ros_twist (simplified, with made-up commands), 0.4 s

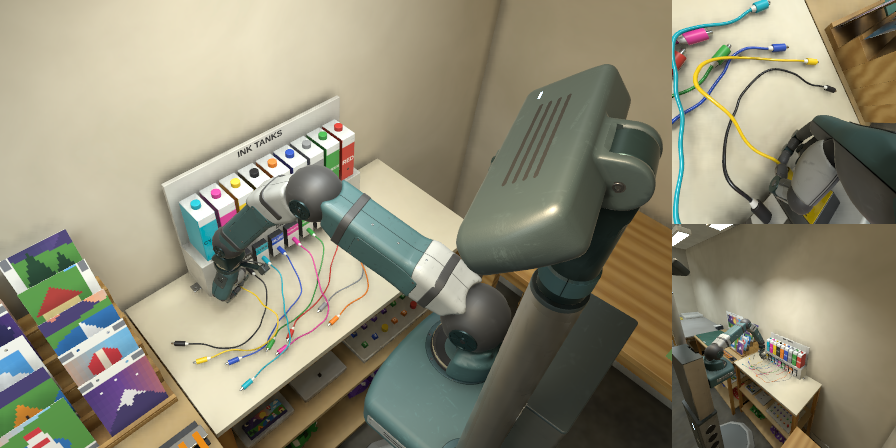R 642 83 41, 22 -56 -79, 8 82 -56, 0, tips 18 35 106, 20 50 108, 7 44 64. Base. Camera -110 531 1197, 46 -50 -74, -73 -68 1

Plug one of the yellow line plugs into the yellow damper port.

twist: {linear: {x: 0.006, y: 0.000, z: 0.001}, angular: {x: 0.00, y: 0.00, z: 0.00}}
gripper: {position: 0.000}
thumb: {thumb_x: 0.000, thumb_y: 0.001, thumb_z: 0.000}
index: {index_x: 0.000, index_y: -0.001, index_z: -0.001}
middle: {middle_x: 0.000, middle_y: -0.001, middle_z: 0.005}
cmd_vel: {linear: {x: 0.000, y: 0.000}, angular: {z: 0.000}}
